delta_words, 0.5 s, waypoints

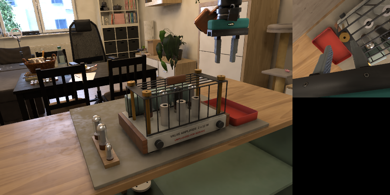R 249 130 674, 0 100 0, -100 -1 -3, 38. Camera 399, -2 35 94, 100 6 0

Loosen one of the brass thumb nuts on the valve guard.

R left 9 down 56 near 1 cw 22
